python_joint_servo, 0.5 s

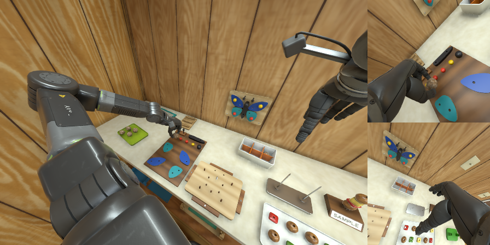R joints 119 13 -81 95 -98 97 -99, 434 32 391, 0 0 -100, 100 0 0, 96, tips 15 -12 123, 21 106 124, 4 106 125, -13 107 122, -28 104 102. L joints 14 106 -41 115 68 -26 38, 371 481 94, 0 0 -100, -100 -4 0, 16, tips 15 -25 124, 15 -66 125, 7 -45 63, -10 -42 56, -22 -41 51. Torso joints 341. Base. Head 47 38. Camera 56 67 586, 53 58 -62, 73 -68 -1
right.servo_j([2.075, 0.232, -1.419, 1.662, -1.710, 1.699, -1.733])
right.gripper.move(0.096)
right.move_thumb(0.015, -0.012, 0.123)
right.move_index(0.021, 0.106, 0.124)
right.move_middle(0.004, 0.106, 0.125)
right.move_ring(-0.013, 0.107, 0.122)
right.move_little(-0.028, 0.104, 0.102)
left.servo_j([0.251, 1.858, -0.720, 2.006, 1.192, -0.449, 0.669])
left.gripper.move(0.016)
left.move_thumb(0.015, -0.025, 0.124)
left.move_index(0.015, -0.066, 0.125)
left.move_middle(0.007, -0.045, 0.063)
left.move_ring(-0.010, -0.042, 0.056)
left.move_little(-0.022, -0.041, 0.051)
torso.move(0.341)
base.move(0.000, 0.000, 0.000)
head.move(0.821, 0.655)

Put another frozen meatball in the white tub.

right.servo_j([2.074, 0.234, -1.418, 1.663, -1.710, 1.699, -1.733])
left.servo_j([0.398, 1.280, -0.454, 2.004, 1.019, -1.047, 0.487])
left.gripper.move(0.000)
left.move_thumb(0.015, -0.035, 0.122)
left.move_index(0.016, -0.056, 0.123)
left.move_middle(0.007, -0.044, 0.064)
left.move_little(-0.021, -0.041, 0.052)
